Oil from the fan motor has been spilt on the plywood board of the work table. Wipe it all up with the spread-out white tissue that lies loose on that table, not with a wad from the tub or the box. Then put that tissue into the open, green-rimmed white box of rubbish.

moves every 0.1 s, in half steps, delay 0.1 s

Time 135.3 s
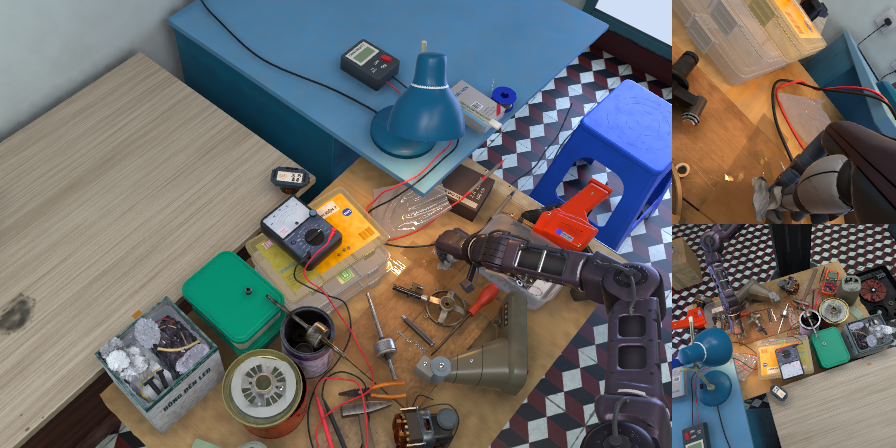C556 R572804431506599513429495571000t508538605i515542605m501543606r490539602l477540592e628727370

R484500499
R484498499
R484498496
R484500496
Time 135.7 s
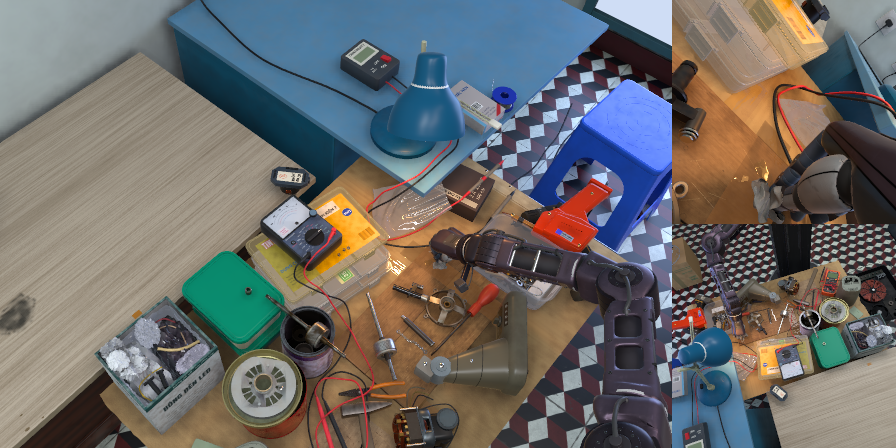C556 R569804431506599513430495571000t508538605i515542605m501543606r490539602l477540592e626728370

R484500496
R486498497
R484498499
R484498499
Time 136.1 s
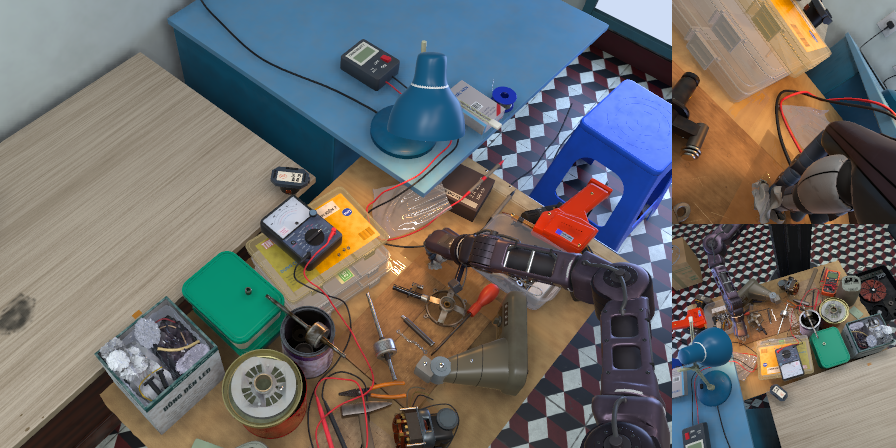C556 R566804430506599513429495571000t508538605i515542605m501543606r490539602l477540592e624728371

R486500497
R486498497
R486498497
R486498497
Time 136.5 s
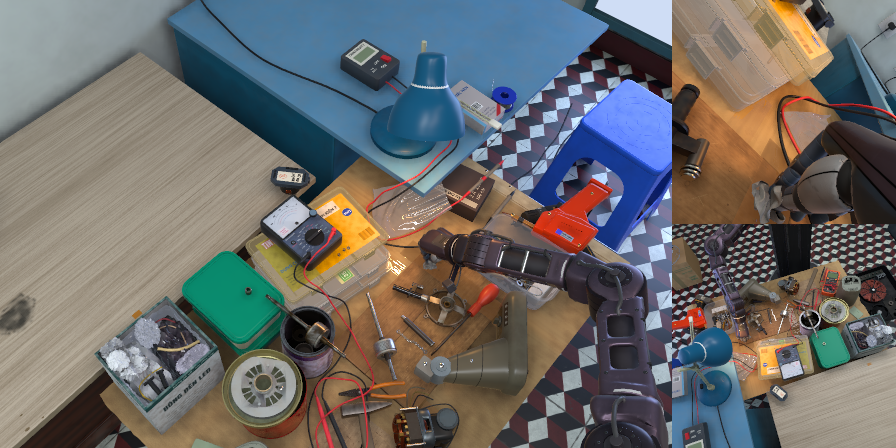C556 R563804430506599513430495571000t508538605i515542605m501543606r490539602l477540592e623729371

R490500499
hold
hold
R500498497
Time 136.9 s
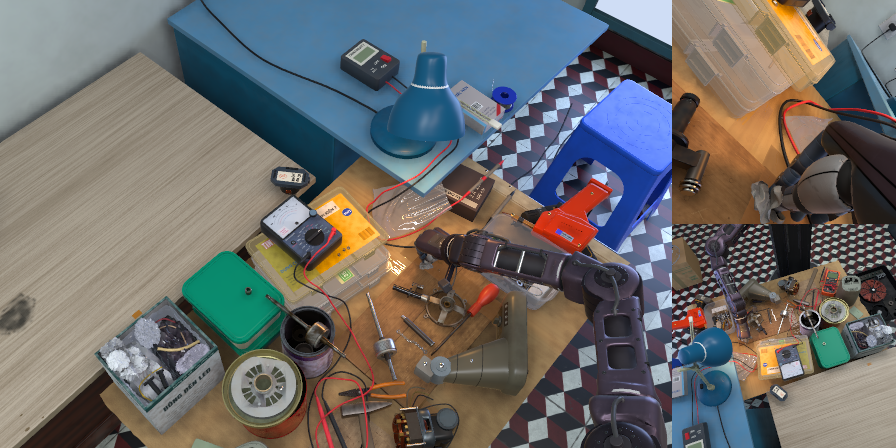C556 R562804430506599513430495571000t508538605i515542605m501543606r490539602l477540592e621730371

hold
hold
hold
hold
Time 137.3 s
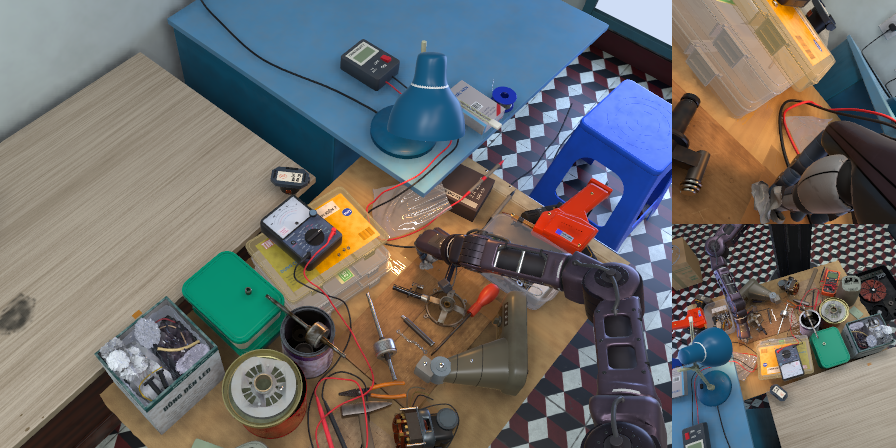C556 R562804430506599513430495571000t508538605i515542605m501543606r490539602l477540592e621730371

hold
hold
hold
hold
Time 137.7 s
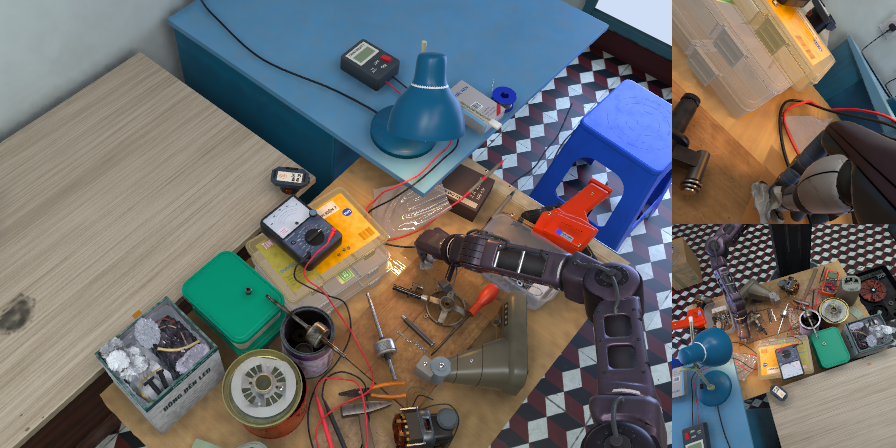C556 R562804430506599513430495571000t508538605i515542605m501543606r490539602l477540592e621730371

hold
R504500496506502500500
R508500494513502498500
R511500491516502498500
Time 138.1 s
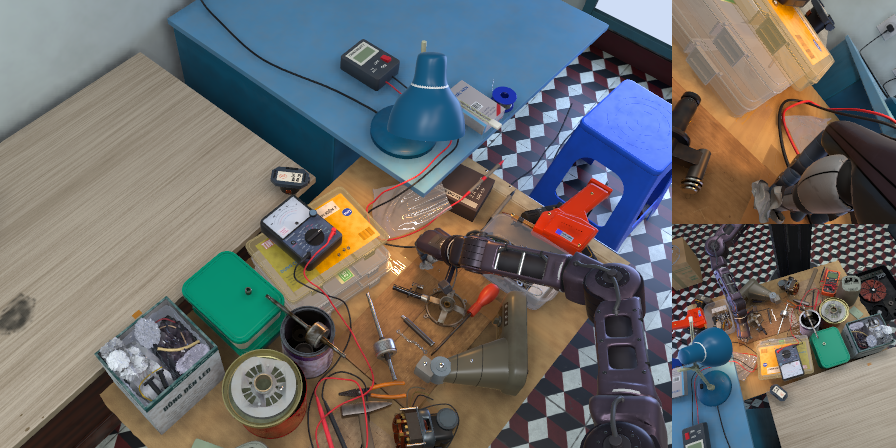C556 R562804430506599516430493571000t508538605i515542605m501543606r490539602l477540592e622730371

R511500491516502498500t506515495i502489496m502494497
R510500493514502500500
R510500493514502500500
R510500493514500500500t505518493i498489495m502492496
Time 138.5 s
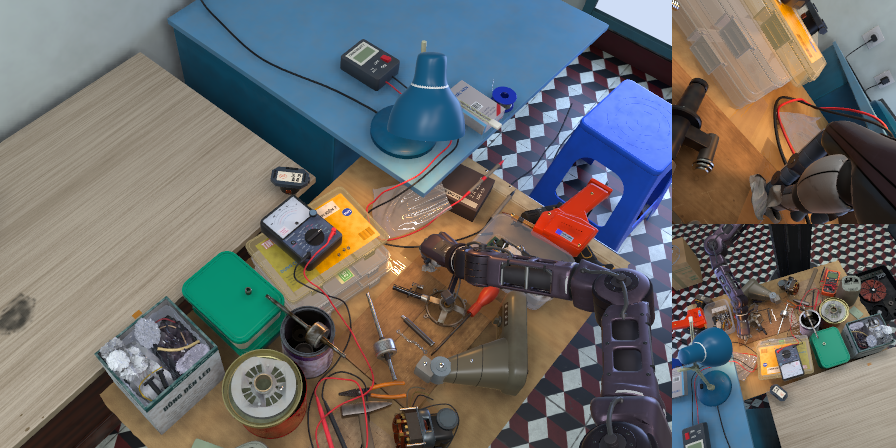C556 R564804429507596526431486571000t510537605i519541605m502543607r490539602l477540592e625731369

R511500494517500500500
R511502494516502498500m501492496
R510502493514502500500i495492496
R508502494511502500500
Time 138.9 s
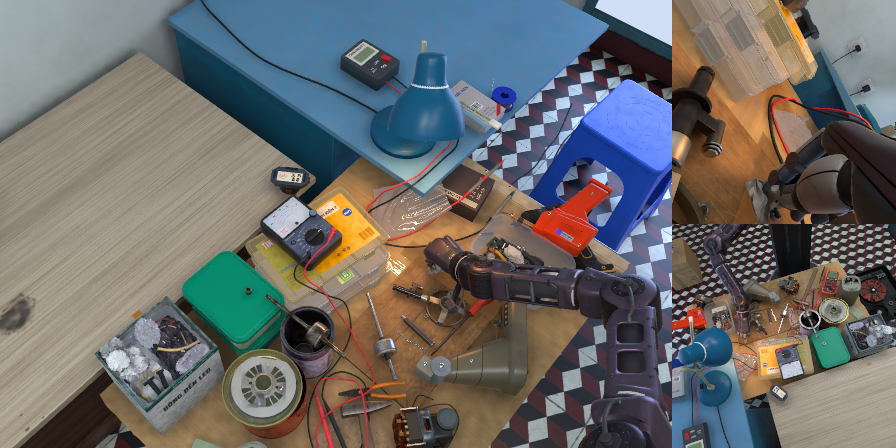C556 R566804429508593536431479570000t511538605i522539605m504544607r490539602l477540592e629733368

R507502496508500500500
R507502499
R507502499
hold
